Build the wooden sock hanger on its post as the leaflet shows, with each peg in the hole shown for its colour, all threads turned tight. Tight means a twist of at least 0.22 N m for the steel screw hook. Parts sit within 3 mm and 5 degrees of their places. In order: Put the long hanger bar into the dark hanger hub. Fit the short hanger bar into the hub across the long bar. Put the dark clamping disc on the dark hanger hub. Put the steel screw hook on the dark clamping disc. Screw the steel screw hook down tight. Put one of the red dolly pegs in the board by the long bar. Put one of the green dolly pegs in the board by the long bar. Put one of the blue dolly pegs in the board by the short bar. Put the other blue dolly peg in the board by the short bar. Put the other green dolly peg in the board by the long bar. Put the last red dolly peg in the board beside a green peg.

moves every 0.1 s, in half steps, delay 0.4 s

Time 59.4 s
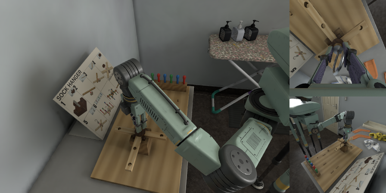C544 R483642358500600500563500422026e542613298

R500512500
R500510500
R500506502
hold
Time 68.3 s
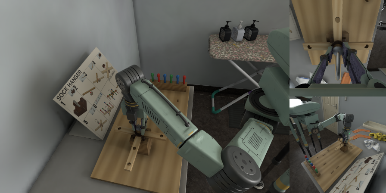C544 R483648358500600499588500453026e542615297

R500500500500616498500e500500500
R500500500500616500500e502494500
R500500500500616500500e498506500
R500500500500616500500e502498500
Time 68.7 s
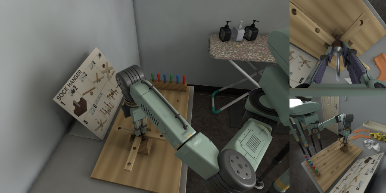C544 R483648358500600500534500406026e542616297

R500500500500616500500e500500500
R500500500500612500500e502494500
R500500498500614500500e498502500
R500500498500616500500e504496499
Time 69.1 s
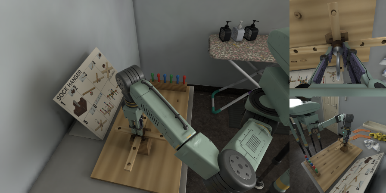C544 R483648359500600500443500418026e542616297

R500500498500616500500e500502500
R500500498500616500500e500500500
R498500500500616500500e498502500
R498500500500616502500e502496500
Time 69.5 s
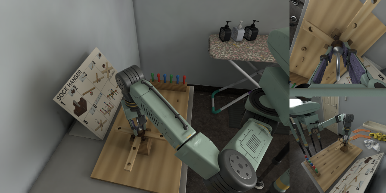C544 R483648359500600500401500486026e542616297

R498500500500616502500e500500500
R498500498500616502500e502498498
R498500500500616500500e500498500
R498500500500614500500e498504500
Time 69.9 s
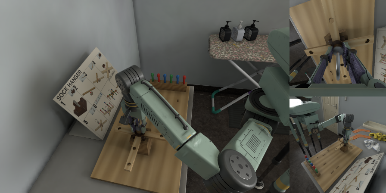C544 R483648358501600500417500556026e542616297

R498500500500614502500e500500500
R498500500500614502500e496510499
R498500500500606500500e490522500
R498500500500568500500
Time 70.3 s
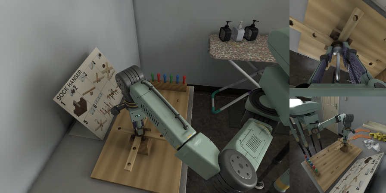C544 R483648358501600500486500599026e542616297

R498500502500526500500
hold
hold
R500500500500500502516
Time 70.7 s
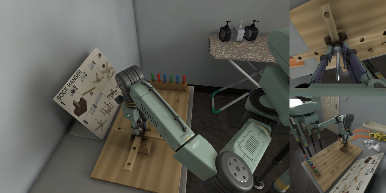C544 R483648358500600500560500580026e541618297

hold
hold
hold
hold
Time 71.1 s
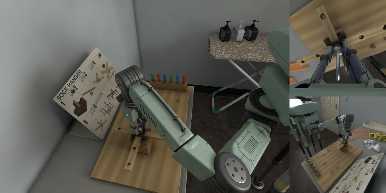C544 R483648358501600500564500577026e540619297

hold
R500500500500492500518
R500500500500454500500e508484500
R500500500500410500500
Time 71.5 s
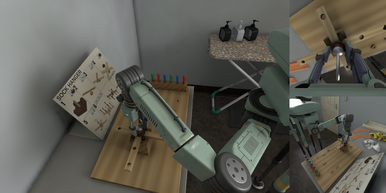C544 R483648358500600500564500577042e540619297

R500500500502388500500e520462501
R500500500502386500500
R500500500500382500500e522460503
R502500500500386500500e521458507
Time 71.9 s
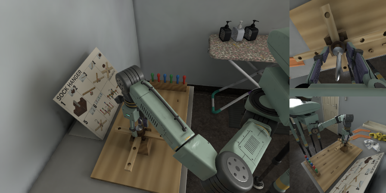C544 R483648358500600499545501589052e541618297

R500498500500386500500e512482501
R500498500500384500500
R500500500500388500500e500500500
R500500500500384500500e500500500
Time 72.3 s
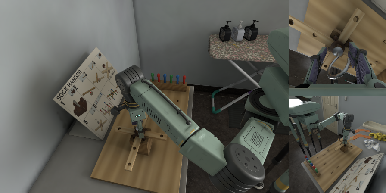C544 R483648358500600500455500589060e546608297

R500502500500386500500e498506498
R500500500500386500500e502498500
R502500502500384500500e500500500
R500500500500386500500e496506499
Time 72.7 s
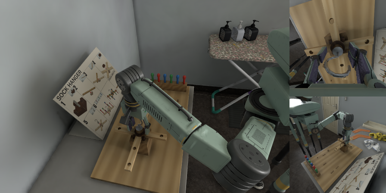C544 R483648358500600500407500536060e547607298

R500500500500386500500e498502500
R500500500500384500500e500500500
R500500500500384500500e502494502
R500500502500384500500e500500500
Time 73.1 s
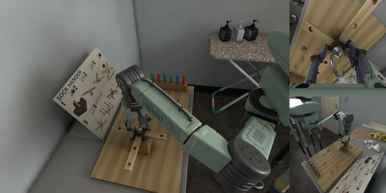C544 R483648358500600500411500455060e547607298

R498500500500384500500e502496500
R500500500500386500500e498506498
R500500500500386500500
R500500500500384500500e498502500
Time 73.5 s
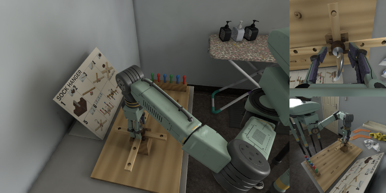C544 R483648358500600500474500403060e547607298

R498500500500386500500e500502500
R500500500500384500500e496506499
R500500500500386500500e502498500
R500500500500386500490e500500498
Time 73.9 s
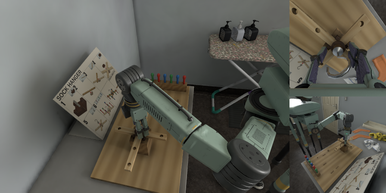C544 R483648358500600500562500422060e547607298

R500500498500386500500
R500500500500394500500
R500500500500432500500
R500500500500472500500
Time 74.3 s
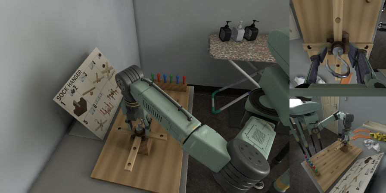C544 R483648359500600500599500485060e546607298

R500500498500496500500
R500500500500500500460
R500498500500500500460
R500500500500500500460
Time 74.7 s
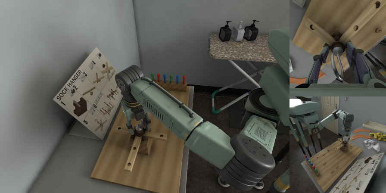C544 R483648358500600500589500545050e548604299

R500500500500502500460
R500500500500502500464
hold
hold
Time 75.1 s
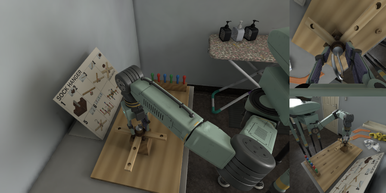C544 R483648358500600500589500545036e548604299

hold
R500500500500506500500
R500500500500546500500e493514496
R500500502500590500500
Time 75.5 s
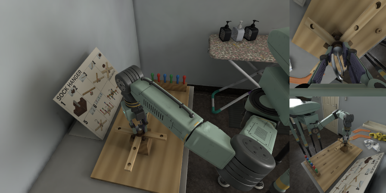C544 R483648358500600500590500544026e548604298

R500500502500610500500e479540493
R500500502500614500500
R500500500500614500500e481538496
R500500500500616500500
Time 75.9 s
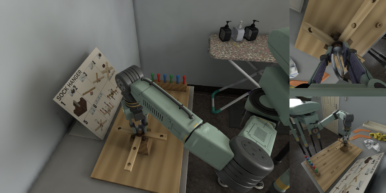C544 R483648358500600500597500523026e548605298

R500500500500614500500e490518500
R500500500500614500500e498504500
R500500500500618500500e504492501
R500500500500614500500e502496500
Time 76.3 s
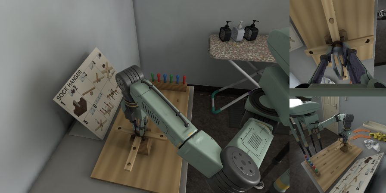C544 R483648358500600500583500444026e543613297

R500500500500616500500e496508499
R500500500500616500500e498504500
R500500500500616500500e500500500
R500500500500614500500e502496500
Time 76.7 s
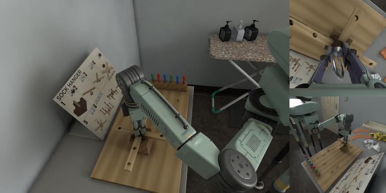C544 R483648358500600500504500400026e542615297

R500500500500614500500e500500500
R500500500500616500500e502496500
R500500500500616500500e498506500
R500500500500616500500e502496500
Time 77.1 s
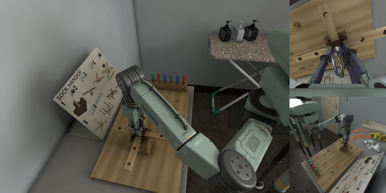C544 R483648359500600500436500423026e542616297

R500500500500616500500e498504500
R500500500500616500500e502496498
R500500500500616500500e500502500
R498500500500618500500e504494501
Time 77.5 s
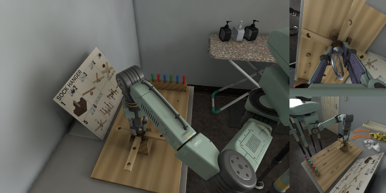C544 R483648358500600500400500507026e542616297

R498500500500616500500e498502502
R498500500500616500500e500500498
R498500500500614502500e500502498
R500500500500616502500e494514499
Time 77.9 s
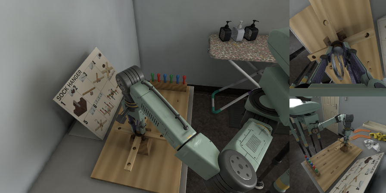C544 R483648358500600500430500572026e542616296

R498500500500616500500e496512499
R498500500500606500500e500500500
R498500500500568500500
R500500500500526502500
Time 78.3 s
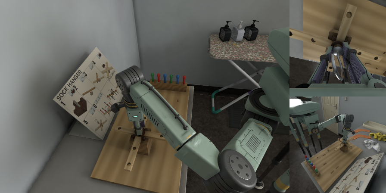C544 R483648358500600500518500598026e541617296

hold
hold
R498500500500500500516
hold
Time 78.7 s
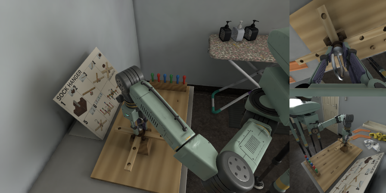C544 R483648358500600500563500578026e541618297

hold
hold
hold
hold
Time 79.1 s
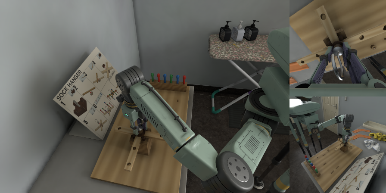C544 R483648358500600500564500577033e541618296

R500500500500492500518
R500500500500456500500e508484500
R502500500500416500500
R502500500500396500500e520462503
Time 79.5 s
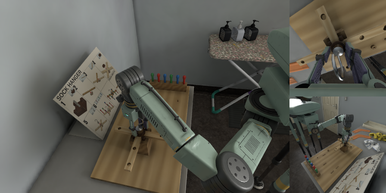C544 R483648358500600500564500577042e541618296

R500500500500392500500
R500500500500388500500e521458505
R500500500500390500500
R500500498500392500500e508488502
